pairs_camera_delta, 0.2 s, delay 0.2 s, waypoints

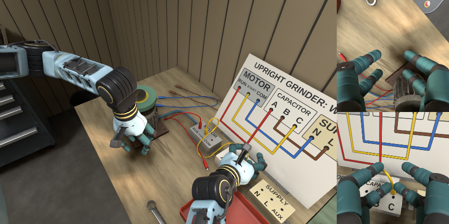R 238 131 615, 65 -19 74, 72 49 -50, 27, tips 19 -22 131, 19 22 131, -19 8 127, -19 -9 127. L -91 95 616, 10 69 72, -96 -12 26, 35, tips 18 25 131, 19 -26 131, -19 -25 131, -19 25 131. Base. Camera 1453, -2 -70 -72

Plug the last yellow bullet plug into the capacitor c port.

R: position x=+0 y=+14 z=+14 rotation rx=+0.1 ry=+0.1 rz=-0.1 grip=-1 thumb thumb_x=+0 thumb_y=+0 thumb_z=+0 middle middle_x=+0 middle_y=-14 middle_z=-8 ring ring_x=+0 ring_y=+14 ring_z=-8 | L: position x=+0 y=+0 z=+0 rotation rx=-0.2 ry=-0.1 rz=-0.4 grip=-1 thumb thumb_x=+0 thumb_y=+0 thumb_z=+0 index index_x=+0 index_y=+0 index_z=+0 middle middle_x=+0 middle_y=+0 middle_z=+0 ring ring_x=+0 ring_y=+0 ring_z=+0 | base forward=+0 left=+0 turn_left=+0.0
